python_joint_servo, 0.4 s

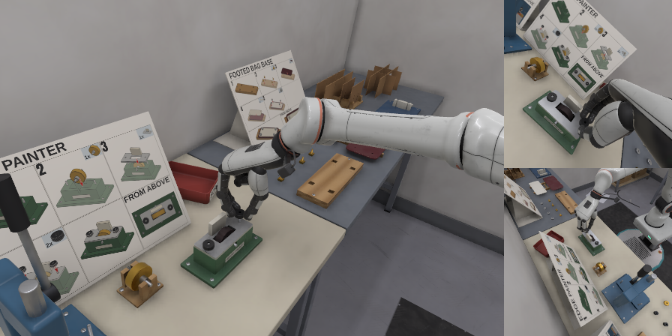R joints 12 15 92 14 48 -57, 706 -55 99, 0 0 -100, 96 29 1, 15, tips 22 46 176, 34 83 178, 9 81 178, -14 61 79, -31 59 72. Torso joints 328. Camera 283 455 643, 52 -66 -54, -75 -66 8
arm.servo_j([0.216, 0.269, 1.612, 0.239, 0.845, -0.993])
arm.gripper.move(0.015)
arm.move_thumb(0.022, 0.046, 0.176)
arm.move_index(0.034, 0.083, 0.178)
arm.move_middle(0.009, 0.081, 0.178)
arm.move_ring(-0.014, 0.061, 0.079)
arm.move_little(-0.031, 0.059, 0.072)
torso.move(0.328)

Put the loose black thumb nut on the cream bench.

arm.servo_j([0.226, 0.199, 1.679, 0.239, 0.856, -1.004])
arm.gripper.move(0.000)
arm.move_thumb(0.022, 0.055, 0.175)
arm.move_index(0.033, 0.079, 0.177)
arm.move_middle(0.008, 0.076, 0.176)
arm.move_ring(-0.014, 0.062, 0.079)
